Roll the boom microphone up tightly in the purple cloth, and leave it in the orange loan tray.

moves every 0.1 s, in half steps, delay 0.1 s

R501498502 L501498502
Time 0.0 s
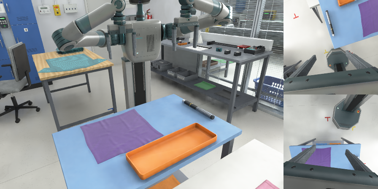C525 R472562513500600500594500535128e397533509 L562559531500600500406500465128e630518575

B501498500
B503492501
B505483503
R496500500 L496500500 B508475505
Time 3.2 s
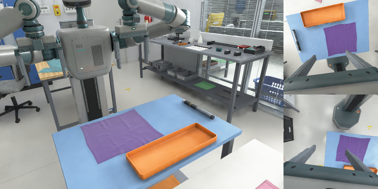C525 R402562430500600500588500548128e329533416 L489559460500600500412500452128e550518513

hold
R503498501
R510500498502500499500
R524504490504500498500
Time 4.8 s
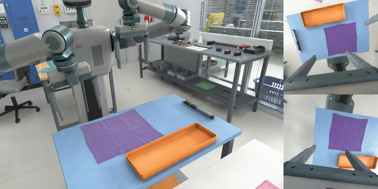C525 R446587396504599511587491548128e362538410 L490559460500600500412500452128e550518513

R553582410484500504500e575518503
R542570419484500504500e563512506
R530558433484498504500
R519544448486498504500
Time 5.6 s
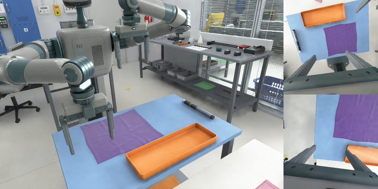C525 R455604377500600501587500549128e376541410 L490559460500600500412500452128e550518513

hold
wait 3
R497496503
hold
hold
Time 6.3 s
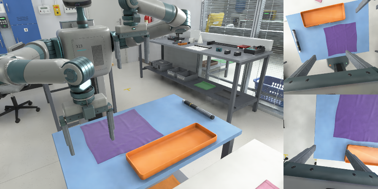C525 R455604377500600500587500549128e376541410 L490559460500600500412500452128e550518513

R499496503
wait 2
R499500503500500500460 L502500504500500500460
R499516503500500500460 L516512506500500500460e511500515
R499540503498500501460 L535526511500500500460e522492536
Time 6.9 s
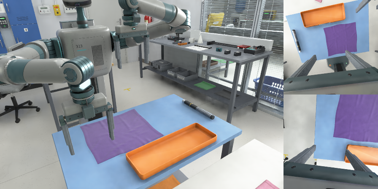C525 R455604377500600500587500549123e376541410 L490559460500600500412500452111e550518513

R499570503498500501460 L563548521500500500472e538492564
R502590504498500501460 L587564526e550512577
R502590504500500500476 L603576533e559542584
R502574504 L612584533e559560584
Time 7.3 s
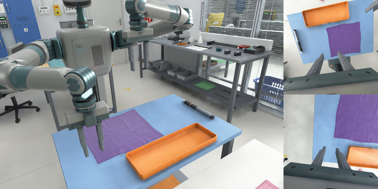C525 R455615377499600500587501549031e376548410 L500568463500600501412500452060e558519525

R499548503 L615588536e555568583
L615588536e548566584
L613586537499498498500e541562581
L612586535
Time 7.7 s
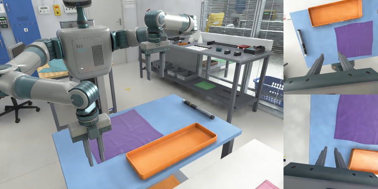C525 R455623377500600500587500549030e376552410 L517580467499600501412500452060e566527536

R498498501 L614586534
L614588534
L614586534
L614588534
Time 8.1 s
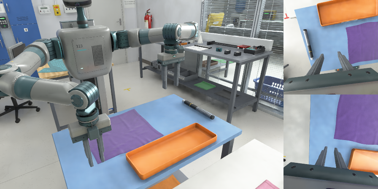C525 R455624377500600500587500549030e376552410 L536595472499600500413500451060e571537549

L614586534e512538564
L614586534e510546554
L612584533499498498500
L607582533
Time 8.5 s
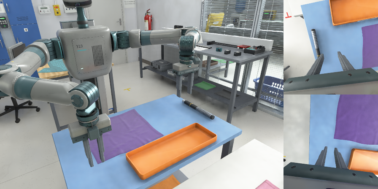C525 R455624377500600500587500549030e376552410 L555610477499600500413500451060e574544561

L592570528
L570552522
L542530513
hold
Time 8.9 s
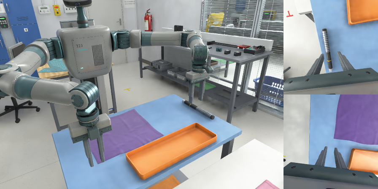C525 R455624377500600500587500549030e376552410 L572622482499600500413500451060e574550567

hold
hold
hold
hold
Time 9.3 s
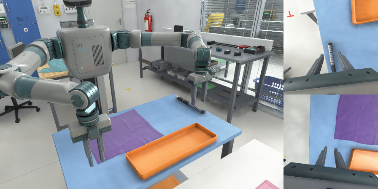C525 R455624377500600500587500549030e376552410 L574624483500600500413500451060e574551568

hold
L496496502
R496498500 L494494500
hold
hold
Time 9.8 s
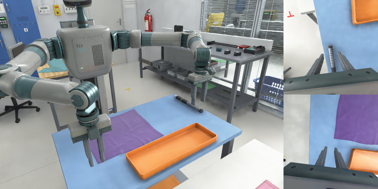C525 R455624377500600500587500549030e376552410 L574624483500600500413500451060e574551568

hold
hold
L488498518
L477500538
L463502566500498500500
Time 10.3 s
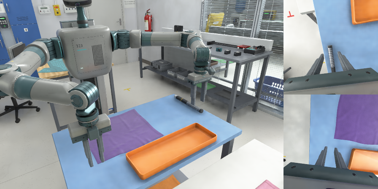C525 R455624377500600500587500549030e376552410 L574624483500600500413500451060e575551568

L453502583
L453502583
L458502570501498502500
R498500501 L473500544
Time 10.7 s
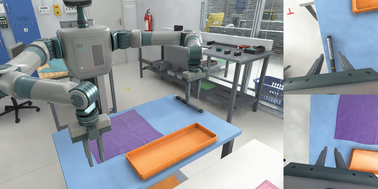C525 R455623377500600500587500549030e376552410 L568624495501600500413500450060e575551580

L486498523
L493498509
L495498504500500500500
hold
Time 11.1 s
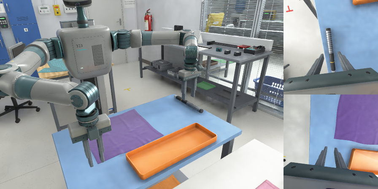C525 R455624377500600500587500549030e376552410 L564625500500600500414500449060e574551585

hold
hold
L498512501500500500494
L497528499
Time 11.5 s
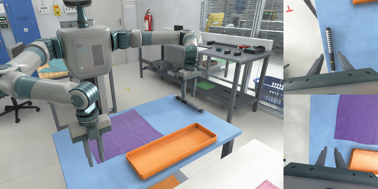C525 R455624377500600500587500549030e376552410 L564625500500600500414500449060e574551585

L497542499500502500500
L497546499
L498542501e501506487
L498534501e501508491
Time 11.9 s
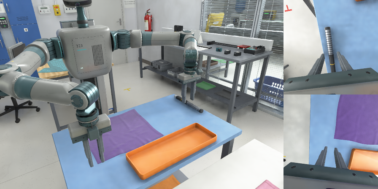C525 R455624377500600500587500549030e376552410 L564632500500600500413500450054e574553584

L498520501e501504491
L497510499
hold
hold
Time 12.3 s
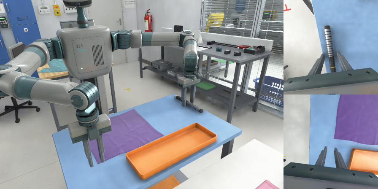C525 R455624377500600500587500549030e376552410 L564636500500600500413500450054e574554584

hold
L498498501500500500460
L498498501500500500460
L498498501500500500467
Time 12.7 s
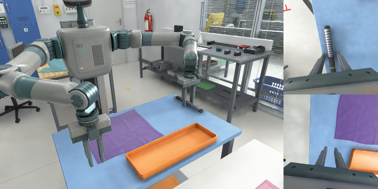C525 R455624377500600500587500549030e376552410 L564636500500600500413500450024e574554584

hold
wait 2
L493472499
L487448495
L463422479
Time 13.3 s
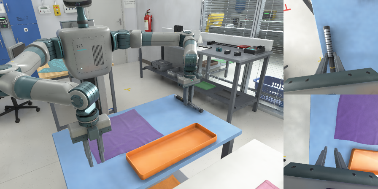C525 R455624377500600500587500549030e376552410 L564633500500600500413500450024e574553584

L433416461
L398438439
L376466422500502500500e502496386
L362488415e496500367
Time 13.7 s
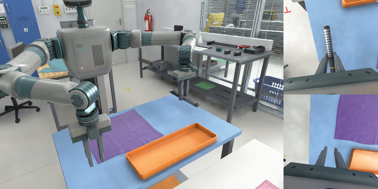C525 R455624377500600500587500549030e376552410 L550623491500600500413500450024e575551573

L356496411e488500353
Re505500502 L352500413
L352500413e470508346
Re507496501 L353498410
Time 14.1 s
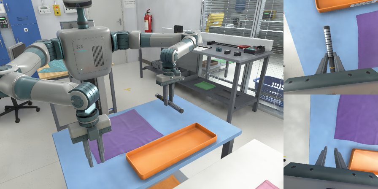C525 R455624377500600500587500549030e376552410 L530623479500600500413500451024e573551555

L352502413e446520342
L353500410e436514344
L352502413
L354502412
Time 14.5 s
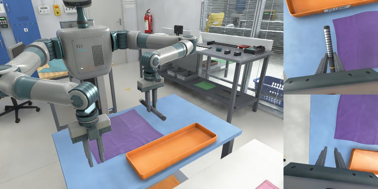C525 R455624377500600500587500549030e376552410 L506623464500600500413500451024e565552529

L354500412498502501500
L354502412
L354500412
L354502412
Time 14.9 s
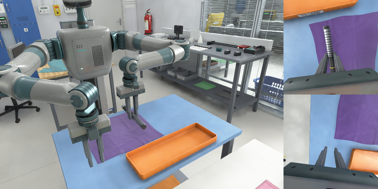C525 R455624377500600500587500549030e376552410 L479624447500600500413500451024e545554500

L357504413
L371510422
L391520433
L415536449
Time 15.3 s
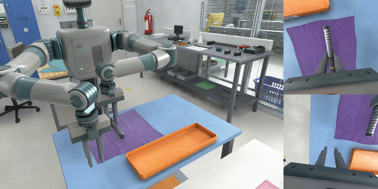C525 R455624377500600500587500549030e376552410 L459625435500600501413500451024e530555487

L439548463
L462548477
L482538488
L494522496
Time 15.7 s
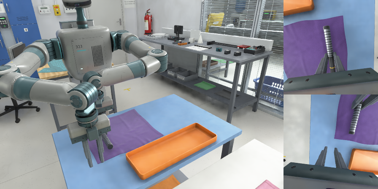C525 R455624377500600500587500549030e376552410 L448634429500600500413500451024e517561480

hold
hold
hold
hold
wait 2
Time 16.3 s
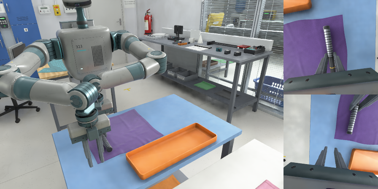C525 R455624377500600500587500549030e376552410 L448635429500600500413500451024e516561479

L504498505
hold
hold
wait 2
L501498502500500500518
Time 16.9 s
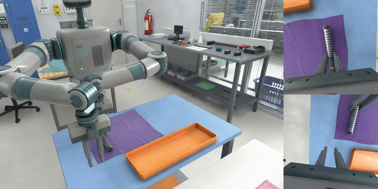C525 R455624377500600500587500549030e376552410 L449635429500600500413500451024e517562480

hold
hold
hold
L502488504
L500466504
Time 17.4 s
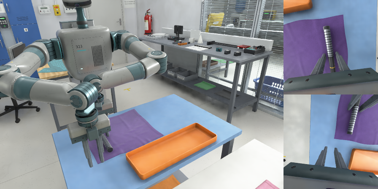C525 R455624377500600500587500549030e376552410 L449635429500600500413500451042e517561480

R497500512 L488448512
R490504533 L460444528
R482510555 L428454546
R475514574 L404472560
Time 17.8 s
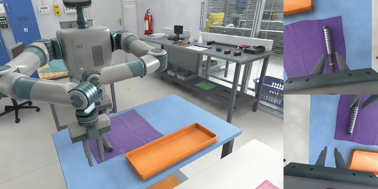C525 R454624380500600500587500549030e373553410 L445628431500600499413499451042e515557478

R471518586 L392492567502500499488
R469522591 L392510567
R473530585 L411528557
R479542568e478518500 L442546538
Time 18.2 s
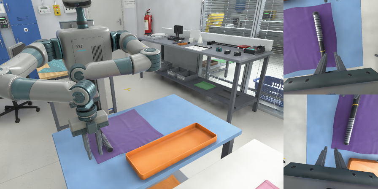C525 R450627391500600499587500549030e367554409 L430626440500600500413500451030e507557475

R487548547e486520502 L472556521
R493544525500502500500e494524502 L491550508
R499532513e499524503 L498536505
R500516506e501516502
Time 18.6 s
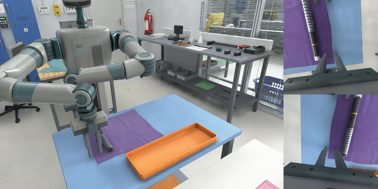C525 R447635400500600499587500549030e363557410 L423635445500600500413501451030e502562474

Re503508501
R499506503
hold
hold
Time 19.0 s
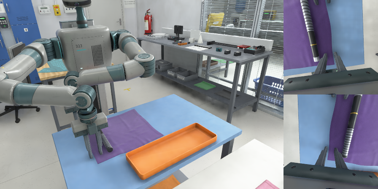C525 R447636400501600499588500548030e363558410 L423636445501600500413501451030e502563474

R499504503 L499506503
R499502503501500502470 L499504503499500503470
hold
L499502503
hold
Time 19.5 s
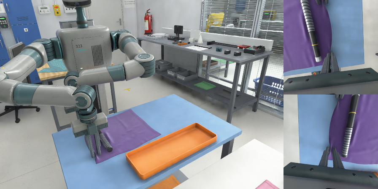C525 R447636401500600500588500548002e363558410 L423636445500600500413500451002e502563474

R500500500
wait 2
R504484505 L505486507
R509466507 L510470509
R520450511 L518454512
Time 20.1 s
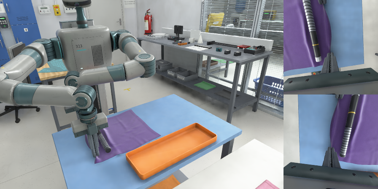C525 R447636400500600500588500548002e363558410 L423636445500600500413500451002e502563474

R527444517 L527446517
R536450524 L535450522
R541460526 L541460526
R549478529 L547480528
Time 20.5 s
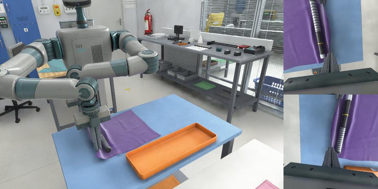C525 R451628402500600500588500548002e367554410 L426628447500600500413499451002e507559475

R550498531 L549498529
R550514531 L547512530
R544522527 L542520528
R530518520 L528516521
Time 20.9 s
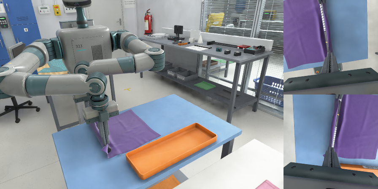C525 R460627407500600500588500548002e376554410 L435627452499600500413499451002e516558479

R515508511499500498538 L515508511500500500538
L505502507
hold
hold
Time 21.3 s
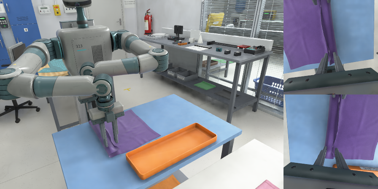C525 R463629409500600500588500548040e378555411 L438629453499600500413499451038e518559480

R501494502 L501494502
R499476503 L506474504
R496454506502502499540 L514452507500500500520
R488448514514512496540 L540436513
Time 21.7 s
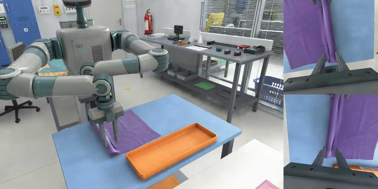C525 R463628409500600500588500548040e378555411 L438628454499600500413499451040e519558480

R479456522527524493540 L569434519
R470472528541536489540 L600448521
R466482532549542488535 L622466522
R464488533553546486500 L635480521
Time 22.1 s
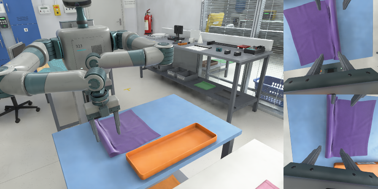C525 R460621412505599512592491538080e372554410 L448618456499600500413499451060e527552485

R465488534553546486500 L640486523
R464488533555546486500e415544505 L643488524
R464488533555546486500 L641488525
R463488531555548486500 L643488524501500497500
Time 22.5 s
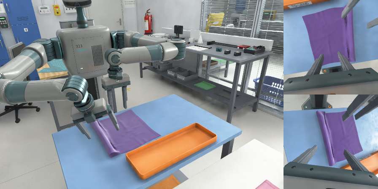C525 R454619417521589540597475504115e354562411 L473615459499600500413499451060e549550504

R465488530555548486500 L642488523
R464486528555548486500 L642488523e567486602
R465486526554548484500 L637488522
R467486525554548484500 L620490521
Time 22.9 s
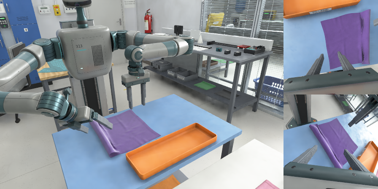C525 R448617422542571556591471469115e337571415 L496613462499600500413500451060e561548521

R470488521554546484500 L595490519
R475494517555546486500 L561494511
R480502515555546486500
R489518511555548486500e430552549
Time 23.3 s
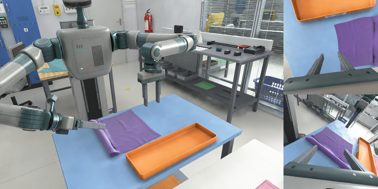C525 R444616425561552560578476442115e325577420 L511612464499600500413500451060e565548530

R497530508552546485500
R504538505548542486500
R507538501540536487500
R507528501527526493500
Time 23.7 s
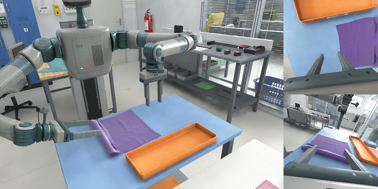C525 R443620426579528554558492419115e314586428 L512612464500600500413500451060e565548530

R504514500514514496500
hold
hold
hold
